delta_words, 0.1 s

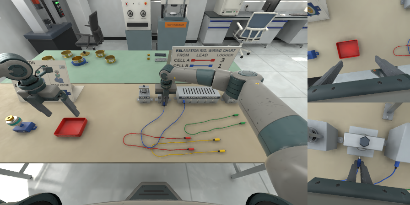R 74 622 530, 0 100 0, 100 0 0, 13. L -447 462 330, 0 100 0, 100 0 0, 128. Base. Head 0 49. Camera 1489, 0 75 66, 100 0 0

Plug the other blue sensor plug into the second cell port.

R left 1 up 1 away 4 close 12 L right 0 B500500500
